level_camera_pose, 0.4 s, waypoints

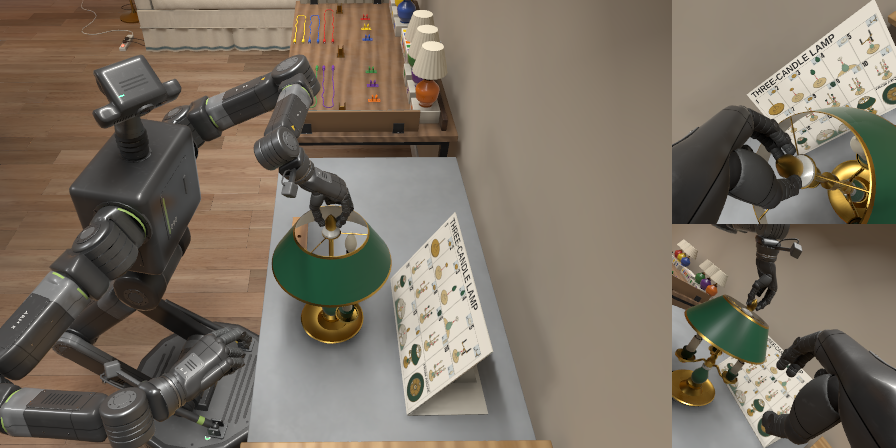R -193 857 554, 43 76 48, 51 -65 57, 49, tips 15 15 124, 24 79 125, 6 78 125, -10 40 66, -22 39 60. L -14 822 883, 0 100 0, -99 0 -11, 22, tips 15 -28 125, 24 -65 125, 7 -66 126, -10 -40 66, -21 -39 59. Base. Camera 1197, 0 69 73, 100 0 0
R452714389543576548551435557049t500500500i500500500m500500500r500500500l500500500 L496706471500600500401500489022t500500500i500500500m500500500r500500500l500500500 B500500500

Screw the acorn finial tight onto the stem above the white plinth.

L496705471500600500410500544005t501481494i499508497m499509496r500499498l500500497
